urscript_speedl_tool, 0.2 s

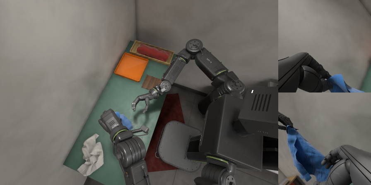R -4 725 203, -29 13 -95, -96 -9 28, 37, tips 13 14 104, 18 64 105, 3 65 105, -10 64 102, -23 67 92. L -118 557 135, -26 90 34, 57 43 -70, 0, tips 12 -28 105, 19 -41 105, 2 -41 106, -11 -38 103, -23 -40 92. Base. Camera 1783, 0 92 39, 100 1 0

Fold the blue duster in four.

speedl(in_tool([0.010, -0.017, 0.041, -0.23, 0.35, 0.26]), a=5) # right
rq_move(137) # right
set_thumb([0.000, 0.000, 0.000]) # right
set_index([0.000, 0.000, 0.000]) # right
set_middle([0.000, 0.000, 0.000]) # right
set_ring([0.000, 0.000, 0.000]) # right
set_little([0.000, 0.000, 0.000]) # right
speedl(in_tool([0.000, 0.000, 0.000, 0.00, 0.00, 0.00]), a=5) # left
rq_move(254) # left
set_thumb([0.000, 0.000, 0.000]) # left
set_index([0.000, 0.000, 0.000]) # left
set_middle([0.000, 0.000, 0.000]) # left
set_ring([0.000, 0.000, 0.000]) # left
set_little([0.000, 0.000, 0.000]) # left
set_base([0.000, 0.000, 0.00])
